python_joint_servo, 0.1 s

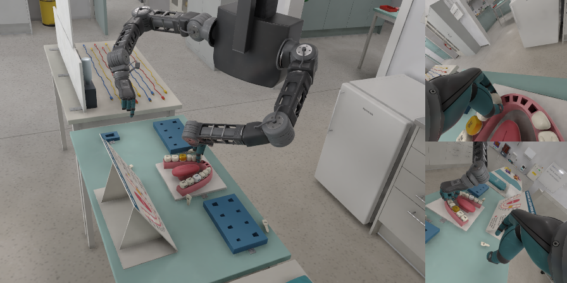R joints -10 85 -6 120 100 -48 -40, 414 -320 238, 1 0 -100, 49 87 0, 28, tips 15 17 124, 15 77 125, 6 44 74, -10 40 65. L joints 60 17 -103 92 -82 67 89, 276 -34 58, 1 0 -100, 94 35 0, 7, tips 16 -31 124, 15 -62 125, 7 -44 63, -10 -42 56. Torso joints 468. Base. Camera 1443 749 1082, -71 -44 -55, -58 81 9
right.servo_j([-0.170, 1.477, -0.099, 2.100, 1.751, -0.843, -0.694])
right.gripper.move(0.028)
right.move_thumb(0.015, 0.017, 0.124)
right.move_index(0.015, 0.077, 0.125)
right.move_middle(0.006, 0.044, 0.074)
right.move_ring(-0.010, 0.040, 0.065)
left.servo_j([1.051, 0.289, -1.789, 1.602, -1.426, 1.173, 1.561])
left.gripper.move(0.007)
left.move_thumb(0.016, -0.031, 0.124)
left.move_index(0.015, -0.062, 0.125)
left.move_middle(0.007, -0.044, 0.063)
left.move_ring(-0.010, -0.042, 0.056)
torso.move(0.468)
base.move(0.000, 0.000, 0.000)

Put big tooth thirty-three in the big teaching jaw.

right.servo_j([-0.170, 1.478, -0.098, 2.100, 1.752, -0.843, -0.694])
right.move_middle(0.007, 0.044, 0.074)
left.servo_j([1.052, 0.289, -1.789, 1.602, -1.424, 1.174, 1.560])
left.gripper.move(0.000)
left.move_thumb(0.017, -0.039, 0.122)
left.move_index(0.017, -0.054, 0.123)
